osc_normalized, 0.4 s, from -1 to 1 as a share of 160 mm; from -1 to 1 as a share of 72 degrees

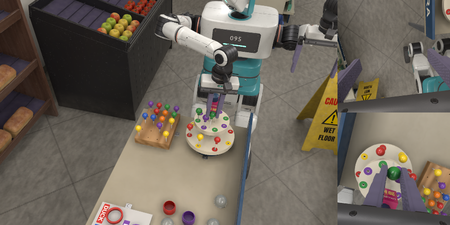R 514 -32 217, 2 -7 -100, 20 -98 7, 24. L 340 300 353, 0 0 -100, 0 -100 0, 128. Base. Camera 1386 25 1027, -71 -19 -68, -25 97 0

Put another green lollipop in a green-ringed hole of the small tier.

[-0.130, 0.117, -0.023, -0.006, 0.006, 0.110, 0.68, 0.000, 0.000, 0.000, 0.000, 0.000, 0.000, -1.00, 0.000, 0.000, 0.000]
